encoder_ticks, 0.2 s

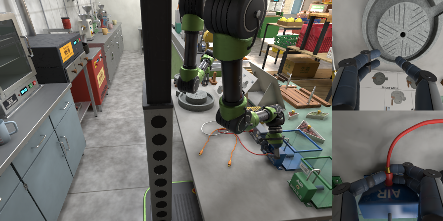R joints -30 9 71 -35 -100 -63, 448 -80 37, -3 -1 -100, -4 100 -1, 6, tips 0 -11 126, 12 11 130, -12 13 131. L joints 54 -10 117 -23 -75 -145, 263 546 192, 0 0 -100, 0 100 0, 29, tips 0 24 145, 12 -22 147, -12 -22 147. Torso joints 741. Base. Camera -148 -756 764, 8 85 -52, 99 -10 -1
1708,2151,2852,1650,909,1328,6,0,-11,126,12,11,130,-12,13,131,2667,1940,3384,1789,1195,398,29,0,24,145,12,-22,147,-12,-22,147,741,0,0,2048

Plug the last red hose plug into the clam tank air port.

1709,2151,2853,1650,909,1327,18,0,-21,129,12,20,130,-12,20,130,2666,1940,3384,1789,1195,398,29,0,24,145,12,-22,147,-12,-22,147,741,0,0,2048
